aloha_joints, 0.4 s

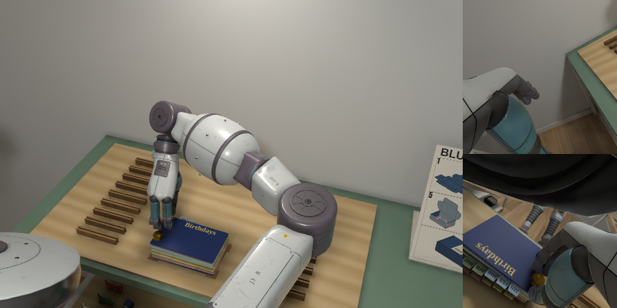R joints 134 29 -91 87 130 -108 -112, 675 -63 86, 0 1 -100, -100 4 0, 27, tips 22 34 153, 34 81 154, 9 82 154. L joints 86 73 -9 113 76 -101 25, 632 493 243, 0 0 -100, -100 0 0, 119, tips 21 13 152, 30 -130 154, 6 -130 154. Torso joints 280. Base. Camera -190 -407 985, 78 16 -61, 21 -98 1
[1.503, 1.275, -0.156, 1.975, 1.333, -1.756, 0.438, 1.00, 0.021, 0.013, 0.152, 0.030, -0.130, 0.154, 0.006, -0.130, 0.154, 2.330, 0.498, -1.586, 1.526, 2.277, -1.893, -1.959, 0.23, 0.022, 0.034, 0.153, 0.034, 0.081, 0.154, 0.009, 0.082, 0.154, 0.280, 0.000, 0.000, 0.000]

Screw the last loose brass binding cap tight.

[1.511, 1.274, -0.162, 1.975, 1.334, -1.756, 0.440, 1.00, 0.021, 0.013, 0.152, 0.030, -0.130, 0.154, 0.006, -0.130, 0.154, 2.565, 0.365, -1.886, 1.612, 2.124, -1.993, -2.779, 0.16, 0.022, 0.039, 0.153, 0.034, 0.077, 0.154, 0.009, 0.077, 0.154, 0.279, 0.000, 0.000, 0.000]
